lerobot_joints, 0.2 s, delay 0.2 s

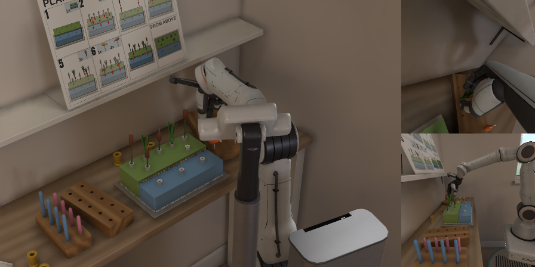R joints 7 3 101 -34 45 34, 672 -101 94, 13 7 -99, 79 -61 6, 34, tips 21 39 176, 33 94 178, 9 95 178, -14 57 94, -31 55 85. Torso joints 301. Base. Camera -924 670 1292, 74 -35 -58, -43 -90 0
{"j1.pos": 6.8, "j2.pos": 2.6, "j3.pos": 101.4, "j4.pos": -34.2, "j5.pos": 45.3, "j6.pos": 34.1, "grip.pos": 25, "thumb_x.pos": 21.3, "thumb_y.pos": 38.9, "thumb_z.pos": 176.2, "index_x.pos": 33.3, "index_y.pos": 94.3, "index_z.pos": 178.2, "middle_x.pos": 9.1, "middle_y.pos": 94.5, "middle_z.pos": 177.8, "ring_x.pos": -13.7, "ring_y.pos": 57.2, "ring_z.pos": 93.9, "little_x.pos": -30.5, "little_y.pos": 55.4, "little_z.pos": 84.5, "t1.pos": 301.4, "forward.pos": 0.0, "left.pos": 0.0, "turn_left.pos": 0.0}

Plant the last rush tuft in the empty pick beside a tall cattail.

{"j1.pos": 6.8, "j2.pos": 2.6, "j3.pos": 101.4, "j4.pos": -34.2, "j5.pos": 45.3, "j6.pos": 34.2, "grip.pos": 18, "thumb_x.pos": 21.3, "thumb_y.pos": 42.9, "thumb_z.pos": 176.2, "index_x.pos": 33.3, "index_y.pos": 88.3, "index_z.pos": 178.2, "middle_x.pos": 9.2, "middle_y.pos": 89.5, "middle_z.pos": 177.8, "ring_x.pos": -13.8, "ring_y.pos": 57.2, "ring_z.pos": 93.9, "little_x.pos": -30.2, "little_y.pos": 55.7, "little_z.pos": 83.9, "t1.pos": 301.5, "forward.pos": 0.1, "left.pos": -0.1, "turn_left.pos": 0.0}
